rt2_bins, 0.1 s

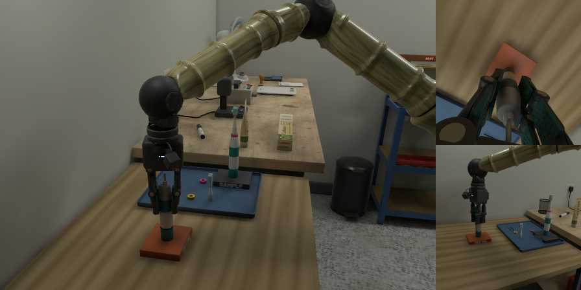R 848 -108 112, 0 0 -100, 100 0 0, 26. Camera 793 611 514, -7 -93 -35, -100 8 1

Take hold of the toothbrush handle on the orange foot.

0 128 128 128 128 128 85 206
